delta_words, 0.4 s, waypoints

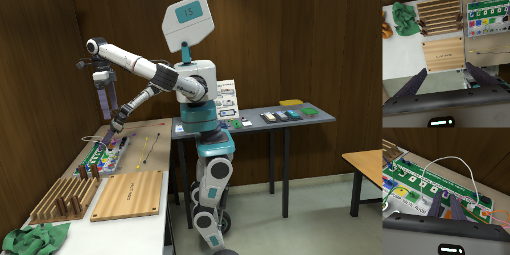R -609 622 1565, -65 71 -26, -38 -1 92, 27. L -361 292 1099, 0 100 0, -5 0 100, 128. Base. Camera 1481, -4 34 94, 99 10 0

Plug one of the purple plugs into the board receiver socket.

R right 56 up 75 away 26 tipaway 14 ccw 10 tipright 13 open 1 L right 0 B500500500
